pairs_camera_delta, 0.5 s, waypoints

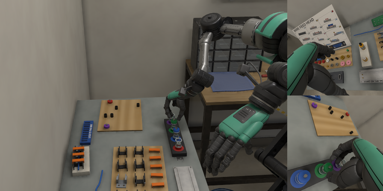R 125 82 1432, -1 89 46, -76 -30 57, 26, tips 15 27 124, 23 67 126, 7 67 126, -10 40 64, -22 40 58. L 196 142 815, 0 88 47, 90 -21 39, 96, tips 15 12 123, 21 -106 124, 4 -106 125, -13 -107 122, -28 -104 102. Base. Camera 827, 0 -89 -47

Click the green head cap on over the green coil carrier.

R: position x=+0 y=+0 z=+0 grip=-16 thumb thumb_x=+0 thumb_y=+7 thumb_z=+0 index index_x=+0 index_y=-10 index_z=+0 middle middle_x=+0 middle_y=-8 middle_z=+0 ring ring_x=+0 ring_y=+0 ring_z=+2 little little_x=+0 little_y=-1 little_z=+1 | L: position x=+0 y=+0 z=+0 | base forward=+0 left=+0 turn_left=+0.0
